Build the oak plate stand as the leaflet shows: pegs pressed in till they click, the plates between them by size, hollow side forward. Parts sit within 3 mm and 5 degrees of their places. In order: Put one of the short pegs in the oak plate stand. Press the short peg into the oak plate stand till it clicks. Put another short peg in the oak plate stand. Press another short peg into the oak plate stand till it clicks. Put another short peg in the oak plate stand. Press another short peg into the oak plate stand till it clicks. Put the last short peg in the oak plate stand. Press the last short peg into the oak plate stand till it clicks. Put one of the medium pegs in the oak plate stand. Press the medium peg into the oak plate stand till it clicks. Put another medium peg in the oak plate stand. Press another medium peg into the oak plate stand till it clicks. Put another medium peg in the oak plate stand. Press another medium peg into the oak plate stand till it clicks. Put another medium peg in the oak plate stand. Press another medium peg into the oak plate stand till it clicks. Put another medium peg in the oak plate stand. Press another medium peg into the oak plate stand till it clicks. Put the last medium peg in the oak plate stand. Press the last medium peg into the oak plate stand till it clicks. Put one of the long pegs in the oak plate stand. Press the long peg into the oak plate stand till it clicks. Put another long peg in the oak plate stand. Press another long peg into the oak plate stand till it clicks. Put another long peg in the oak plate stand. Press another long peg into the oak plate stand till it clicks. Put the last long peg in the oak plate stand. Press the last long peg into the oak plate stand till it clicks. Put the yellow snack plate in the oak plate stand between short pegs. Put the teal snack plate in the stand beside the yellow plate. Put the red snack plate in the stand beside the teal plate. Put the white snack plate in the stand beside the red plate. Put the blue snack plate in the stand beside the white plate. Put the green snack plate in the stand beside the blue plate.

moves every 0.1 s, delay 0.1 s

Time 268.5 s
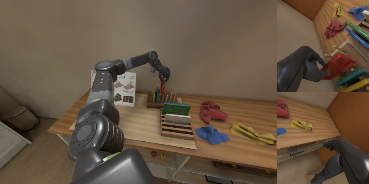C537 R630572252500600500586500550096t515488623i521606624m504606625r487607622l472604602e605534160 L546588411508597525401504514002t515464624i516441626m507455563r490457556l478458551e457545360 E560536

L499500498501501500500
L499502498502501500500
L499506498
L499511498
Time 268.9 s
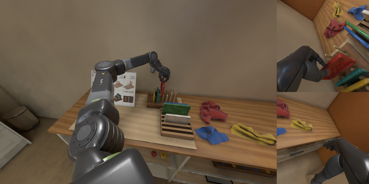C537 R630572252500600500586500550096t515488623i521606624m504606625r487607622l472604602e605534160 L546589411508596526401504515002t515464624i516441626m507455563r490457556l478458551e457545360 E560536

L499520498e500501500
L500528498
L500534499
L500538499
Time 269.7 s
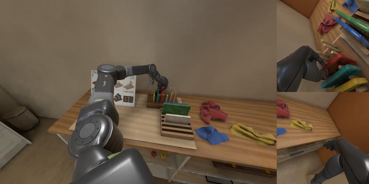C537 R630572252500600500586500550096t515488623i521606624m504606625r487607622l472604602e605534160 L546610411508596526401504515002t515464624i516440626m507455563r490457556l478458551e458550360 E560536

Lt500501500
Lt501502500i500498500
Lt501502500i500498500
Lt500504500i499496500
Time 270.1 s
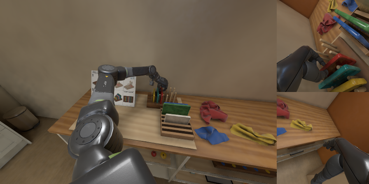C537 R630572252500600500586500550096t515488623i521606624m504606625r487607622l472604602e605534160 L546610411508596526401504515005t515467624i515438626m507455563r490457556l478458551e458550360 E560536

Li500497500
Li500499500m500501503r500502502l500501502
Lt500501500r500503504l500501503
L500491497m500501507r500502506l501502506
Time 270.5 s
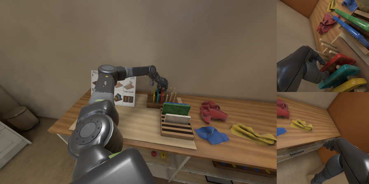C537 R630572252500600500586500550096t515488623i521606624m504606625r487607622l472604602e605534160 L546611411508596526401504515010t514470624i515435626m507456565r490458557l478459552e458550360 E560536

L500483496m500500505
L502478491500496500500m500500503l500500503
L504479484499491500500m500500502r500500502l500500502
L505486479499486501500m500500502r500500502
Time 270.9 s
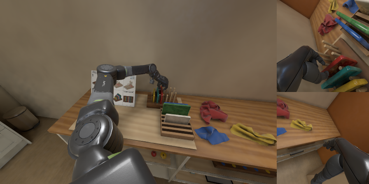C537 R630572252500600500586500550096t515488623i521606624m504606625r487607622l472604602e605534160 L547605409507596526401504512010t515470624i515435626m507456570r490460562l478460557e456548360 E560536

L505491478499482501500r500500502
L506495477499480501500m500500502r500500502l501500501e496492498
L508496474499479501500m499500502r500500502
L509497472499479501500
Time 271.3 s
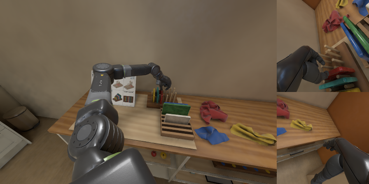C537 R630572252500600500586500550096t515488623i521606624m504606625r487607622l472604602e606534160 L548602401500597526401502489009t515470624i515435626m507456572r490460565l479461559e453546359 E560536

L509497471499479501500m500500502l500500501
L508497472499479501500
L508496473499479501500m500500501
L508497473499479501500
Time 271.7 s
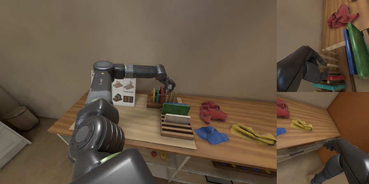C537 R630572252500600500586500550096t515488623i521606624m504606625r487607622l472604602e605534160 L551602391491597523407501463009t515470624i515436626m506456574r490460566l478461560e457544360 E560536

L508497473499479501500
L507497472498479501500e524486501
L508496472498479501500e527486501
L507496473499479501500e530487500
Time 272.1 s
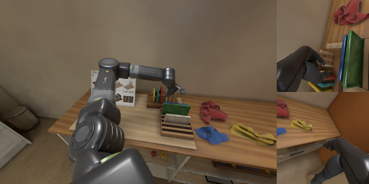C537 R630571252500600500586500550096t515488623i521606624m504606625r487607622l472604602e605534160 L554601381484597518421499439009t515470624i515436626m506456574r490460566l478461560e465539360 E560536

L508496473499479501500
L507498473499479502500
L507497472499480501500
L507497473499480501500
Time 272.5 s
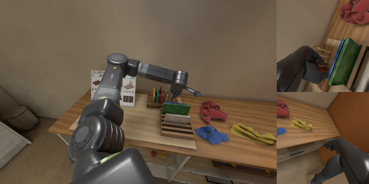C537 R630572252500600500586500550096t515488623i521606624m504606625r487607622l472604602e605534161 L557600371478597512441497419009t515470624i515436626m506456574r490460566l478461560e477535360 E560536

L507497473499479501500
L507497474499479502500
L506498477499480502500e532492492
L505502479499481501500e529494492
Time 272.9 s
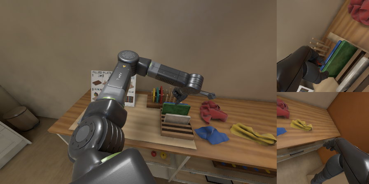C537 R630572252500600500586500550096t515488623i521606624m504606625r487607622l472604602e605534161 L559599361475597504465495407009t515470624i515436626m506456574r490460566l478461560e490533357 E560536

L504507480499483501500
L503513484499489500500
L502519489499495500500
L500516495
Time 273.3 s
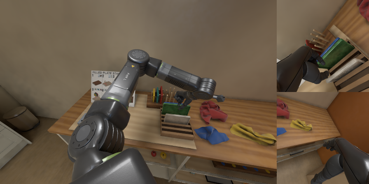C537 R630572252500600500586500550096t515488623i521606624m504606625r487607622l472604602e605534161 L561603354474597498483494402009t515470624i515436626m506456574r490460566l478461560e497534356 E560536

L500508498
hold
L499499500
hold
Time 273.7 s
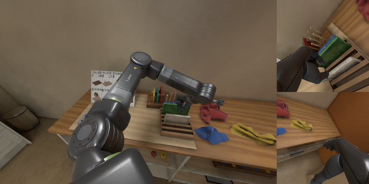C537 R630572252500600500586500550096t515488623i521606624m504606625r487607622l472604602e605534160 L561606353474596498484493402009t515470624i515436626m506456574r490460566l478461560e498535356 E560536

L499499499501500500500
L499500496503500500500
L499501494505500499500
L498502492507500499500
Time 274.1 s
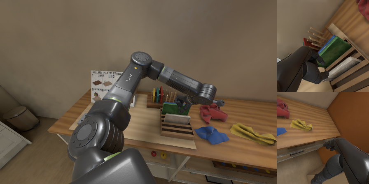C537 R630572252500600500586500550096t515488623i521606624m504606625r487607622l472604602e605534160 L561607352474597501484497401009t515470624i515436626m506456574r490460566l478461560e499535355 E560536

L498505492507500499500
L498514494505500499500
L498522497
L499523499e507508499
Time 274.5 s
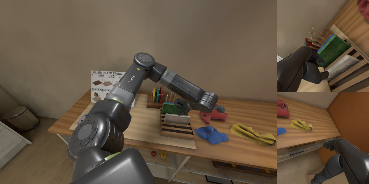C537 R630572252500600500586500550096t515488623i521606624m504606625r487607622l472604602e605534161 L561612350475597508484503401009t515470624i515436626m506456574r490460566l478461560e502537355 E560536

L499518500t500496500i500506500
L500509500t500495500i500507500
L499504499t500495500i500507500
Li501508500
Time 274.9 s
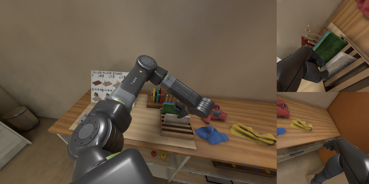C537 R630572252500600500586500550096t515488623i521606624m504606625r487607622l472604602e605534161 L561617350475597507484503401004t514467625i515441626m506456574r490460566l478461560e504539354 E560536

Lt501495499i501507498m500500499
Lt502490496i502511495m500500497r500500497l500500498
Lt502484494i503515493l501500497
Lm500500497r500500497
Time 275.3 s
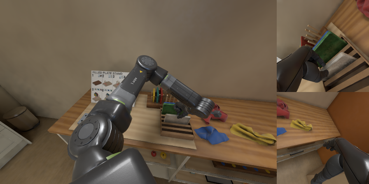C537 R630572252500600500586500550096t515488623i521606624m504606625r487607622l472604602e605534160 L561617350475597507484503401002t515466624i516442626m506456572r490460564l479461557e504539354 E560536

Lm500500497r500500497l501499497
Lm500500497
Lm500500497r500500497l500500498
Lt502486496m500500497r500499497l500500498
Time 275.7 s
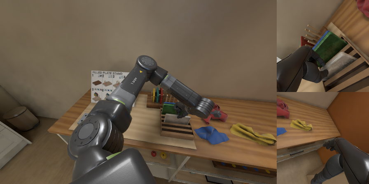C537 R630572252500600500586500550096t515488623i521606624m504606625r487607622l472604602e605534160 L561617350475597507484503401002t515466624i516442626m506456569r490460561l479460555e504539354 E560536

L499492499
L499482499m500500497r500499497l500499498
L500470500
L500462500t501485495m500500497r500499498l500499498
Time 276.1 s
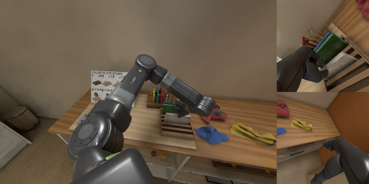C537 R630572252500600500586500550096t515488623i521606624m504606625r487607622l472604602e605534160 L561612350476597507483503401002t515466624i516442626m506456565r490459557l478459553e502537354 E560536

L499453500
L499444499e490474496
L498440505t502485495m500499499r500499499e487473496
L498441513e484476497
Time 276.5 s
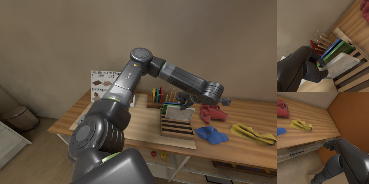C537 R630572252500600500586500550096t515488623i521606624m504606625r487607622l472604602e605534160 L561592350476597507483503401002t515466624i516442626m506456563r490458556l478458551e498528354 E560536

L496455519500506501500e481485500
L496473518500514500500e475493504
L496487518500520500500
L496492518500522500500
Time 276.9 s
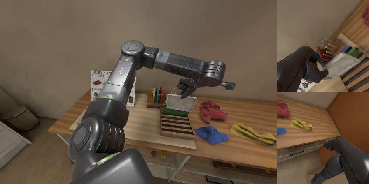C537 R630572252500600500586500550096t515488623i521606624m504606625r487607622l472604602e605534160 L560580358477597511469503405002t515466624i516442626m506455563r490457556l478458551e489524355 E560536

L496494521500522500500
L496495524501522500500
L496497526501522500500
L495497527500521500500
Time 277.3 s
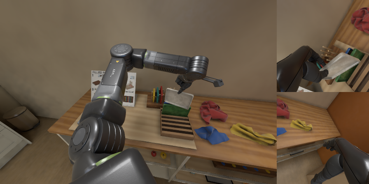C537 R630572252500600500586500550096t515488623i521606624m504606625r487607622l472604602e605534160 L559579367480596517443503418002t515466624i516442626m506455563r490457556l478458551e477528358 E560536

L495497528500521500500
L495497528500522500500
L495497527500522500500e473510501
L495497527500522500500
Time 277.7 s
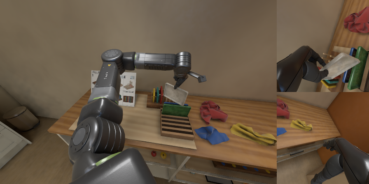C537 R630572252500600500586500550096t515488623i521606624m504606625r487607622l472604602e605534160 L557579378485596522422502437002t515466624i516442626m506455563r490457556l478458551e466533359 E560536

L495496528500522499500
L495497528500522499500
L495497528500522500500
L495497527501521500500t503485495i502515495
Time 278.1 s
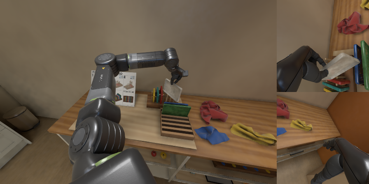C537 R630571252500600500586500550096t515488623i521606624m504606625r487607622l472604602e605534160 L556578389492597524408502462002t515466624i516442626m506455563r490457556l478458551e460537359 E560536

L495497527501521500500
L495497527501522500500
L496497525500522500500
L496497524500522500500
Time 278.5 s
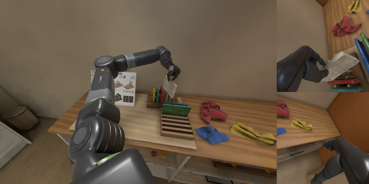C537 R630571252500600500586500550096t515488623i521606624m504606625r487607622l472604602e605534160 L555578401499597526401502489002t516466624i516442626m506455563r490457556l478458551e459540359 E560536

L496500522500521500500
L496504521501519500500
L497512515501513500500e511502502
L498518509
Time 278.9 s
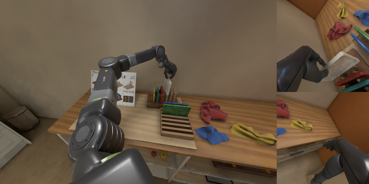C537 R630572252500600500586500550096t515488623i521606624m504606625r487607622l472604602e605534160 L554581409506597525401502514002t516466624i516442626m506455563r490457556l478458551e464541360 E560536

L498516503
hold
hold
L500497498
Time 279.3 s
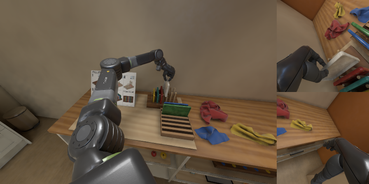C537 R630572252500600500586500550096t515488623i521606624m504606625r487607622l472604602e605534160 L553585410506597525401502514002t516466624i516442626m506455563r490457556l478458551e464542360 E560536

hold
L500499498501501500500
L500500498503501498500
L500501498504501497500
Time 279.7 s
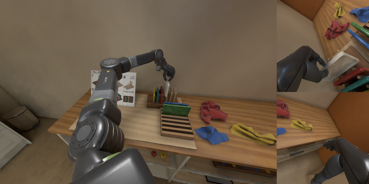C537 R630572252500600500586500550096t515488623i521606624m504606625r487607622l472604602e605534160 L554585410507596527401502515002t516466624i516442626m506455563r490457556l478458551e463542360 E560536

L500500498
L500501498501501499500
L500505498
L500512498
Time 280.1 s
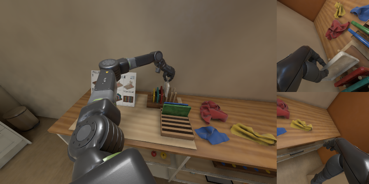C537 R630572252500600500586500550096t515488623i521606624m504606625r487607622l472604602e605534160 L554587410509595529401504516002t516466624i516442626m506455563r490457556l478458551e462543360 E560536

L500521498
L499529499
L499536499
L499537498
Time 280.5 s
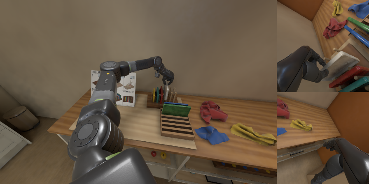C537 R630572252500600500586500550096t515488623i521606624m504606625r487607622l472604602e605534160 L554598410509595529401504516002t516466624i516442626m506455563r490457556l478458551e462547361 E560536

L500529498
L500519498t501490497i501510496
L500509498t500498499i500502499e502500501
Lt500501500i500499500
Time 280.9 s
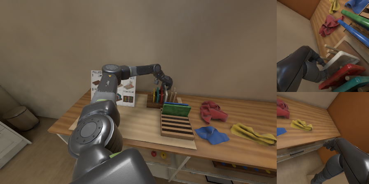C537 R630572252500600500586500550096t515488623i521606624m504606625r487607622l472604602e605534160 L554608410509595529401504516003t515466624i516441626m506455563r490457556l478458551e463550361 E560536

L499500498t500502500i500499500
Lt500502500i500498500
Lt501502500i500498500
Lt500504500i499494500m500500502r500501502l500501501
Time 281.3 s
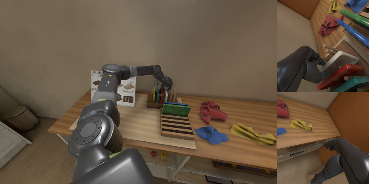C537 R630572252500600500586500550096t515488623i521606624m504606625r487607622l472604602e605534160 L554608410509595529401504516007t515469624i516439626m506455563r490457556l478458551e463549361 E560536

Lt500503500i499496499m500499504r500503503l500501504
Lt499501500m500501504r500502506l500501503
L500497498m500502507r500501504l501501505
L500490497m500501506r500500503l501501504
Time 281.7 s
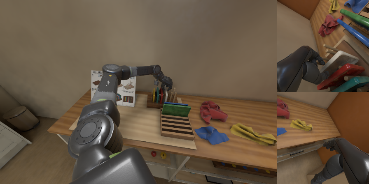C537 R630572252500600500586500550096t515488623i521606624m504606625r487607622l472604602e605534160 L554608410509595529401504516010t515471624i515435625m506456568r490460561l478460555e463549361 E560536

L501481495500499500500m500499504r500500502l501501504
L502478491500495500500i500501500m500500502r500500502l500500502
L503482486500490500500m500500502r500500502
L504489486500485500500r500500502l500500501
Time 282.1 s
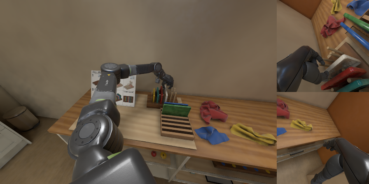C537 R630572252500600500586500550096t515488623i521606624m504606625r487607622l472604602e605534160 L555602408507595529401504510010t515471624i515435625m507456573r490460564l478461559e461547361 E560536

L504493487500482500500m500500502r500500502
L504496488499480500500
L505497485499479500500e501491499
L505498484499479500500e503490499
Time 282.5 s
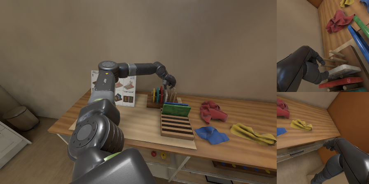C537 R630572252500600500586500550096t515488623i521606624m504606625r487607622l472604602e605534160 L557600402499596529402504482010t515471624i515436625m507456574r490460566l479461560e460545360 E560536

L506497482500479499500
L506498482500479499500
L507497483500479499500
L506498484499479500500
